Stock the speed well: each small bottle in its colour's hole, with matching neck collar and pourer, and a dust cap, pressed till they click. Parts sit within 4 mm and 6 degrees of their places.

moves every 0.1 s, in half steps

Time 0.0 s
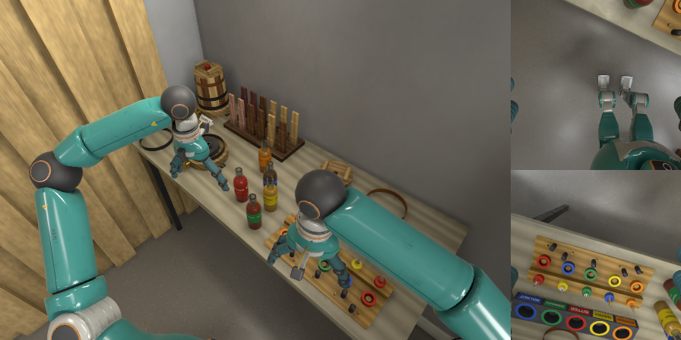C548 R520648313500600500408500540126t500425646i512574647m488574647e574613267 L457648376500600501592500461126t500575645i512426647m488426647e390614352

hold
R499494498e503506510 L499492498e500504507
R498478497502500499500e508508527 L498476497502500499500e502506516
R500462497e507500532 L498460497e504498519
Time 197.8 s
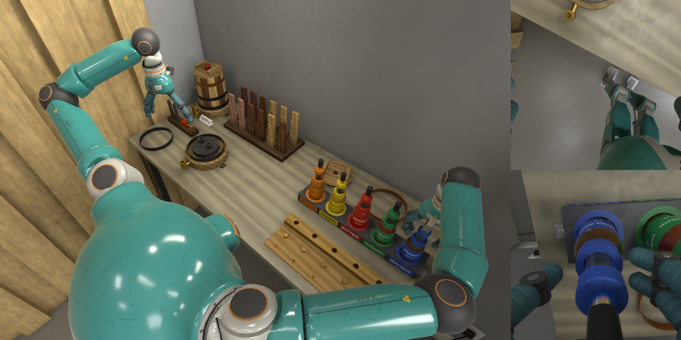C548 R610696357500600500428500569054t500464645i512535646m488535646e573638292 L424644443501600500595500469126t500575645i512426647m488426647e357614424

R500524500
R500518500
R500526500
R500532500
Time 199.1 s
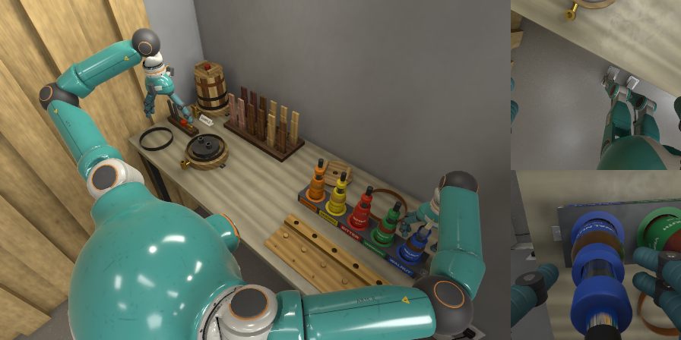C548 R610698357499600500428499569063t500459646i512539647m488540647e574640292 L424644443500600500595500469126t500575645i512426647m488426647e357615424

R500422500
R498396501
R497398500e493450510
R498400497
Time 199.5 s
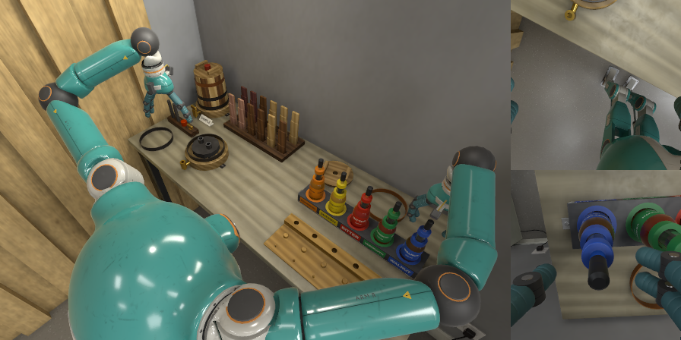C548 R610677357500600500428500569065t500458645i512540646m488541646e573631293 L423644443501600500595500469126t500575645i512426647m488426647e357615424

R493404490
R474418472
R455438454
R440466437
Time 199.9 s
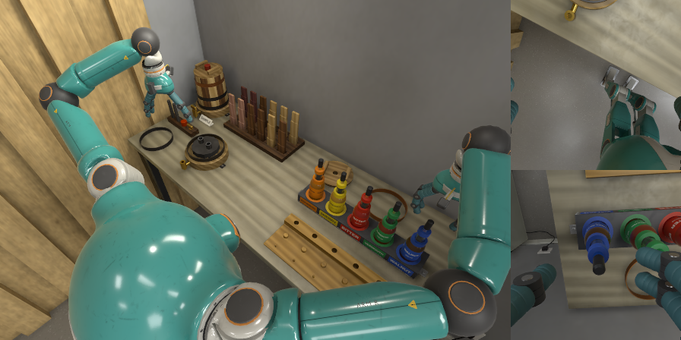C548 R603661350500600500428500569065t500458645i512540646m488541646e572624287 L424644443501600500595500469126t500575645i512426647m488426647e357615424

R435490434e492486409
R440502437
R449502448
R464502465
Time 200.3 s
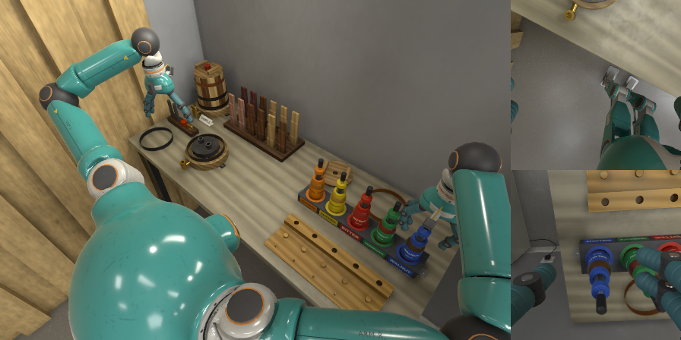C548 R591660338500600500428500569065t500458645i512540646m488541646e570621270 L424644443501600500595500469126t500575645i512426647m488426647e357615424

R479502478
R490504490
R498502497
hold
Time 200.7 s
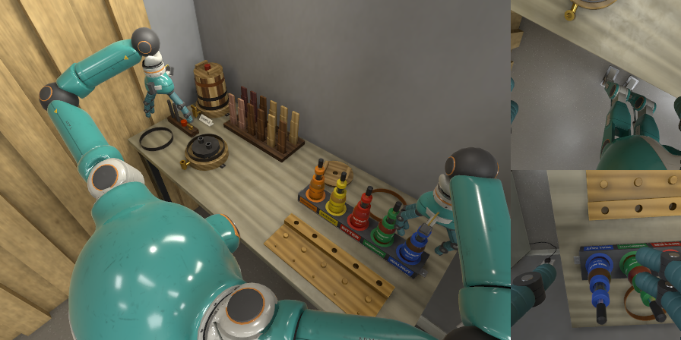C548 R589660335500600500428500569065t500458645i512540646m488541646e569621266 L424644443501600500595500469126t500575645i512426647m488426647e357615424

hold
hold
hold
hold
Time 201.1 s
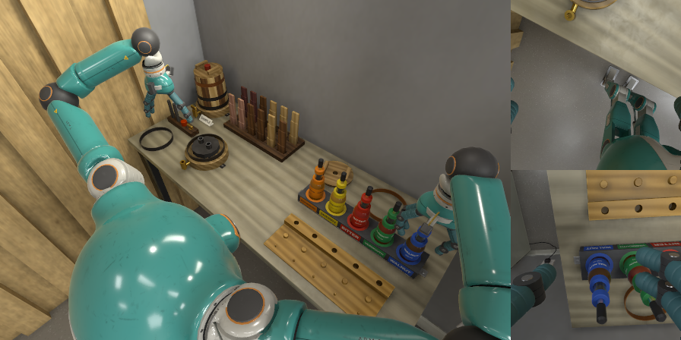C548 R589660336500600500428500569065t500458645i512540646m488541646e569621266 L424644443501600500595500469126t500575645i512426647m488426647e357615424

hold
hold
hold
hold
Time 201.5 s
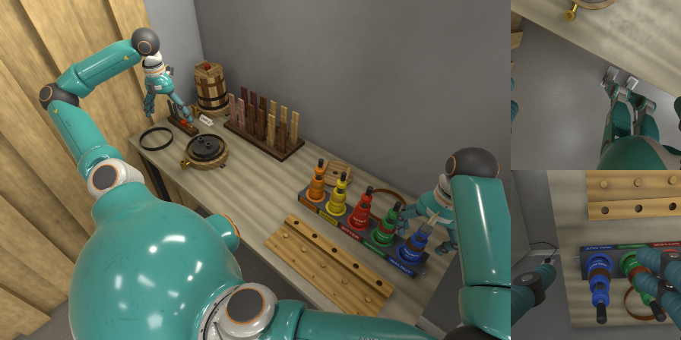C548 R589660336500600500428500569065t500458645i512540646m488541646e569621266 L424644443501600500595500469126t500575645i512426647m488426647e357615424

done
